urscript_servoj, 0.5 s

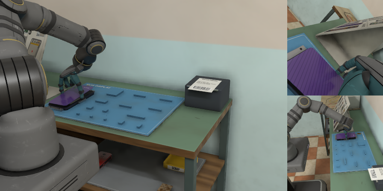R joints -56 60 -57 90 -86 -75 57, 491 231 849, 5 0 -100, -1 100 0, 49, tips 13 -3 104, 13 79 105, 5 38 54. Torso joints 535. Base. Camera -392 -516 1278, 82 44 -36, 46 -89 -3
servoj([-0.9709, 1.0542, -0.9935, 1.5784, -1.5073, -1.3135, 0.9948])
rq_move(99)
set_thumb([0.013, -0.003, 0.104])
set_index([0.013, 0.079, 0.105])
set_middle([0.005, 0.038, 0.054])
set_torso([0.535])
set_base([0.000, 0.000, 0.0000])

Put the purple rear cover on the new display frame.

servoj([-0.9666, 1.0603, -0.9888, 1.5735, -1.5038, -1.3111, 0.9935])
rq_move(85)
set_thumb([0.013, -0.007, 0.104])
set_index([0.013, 0.082, 0.105])
set_middle([0.005, 0.038, 0.053])
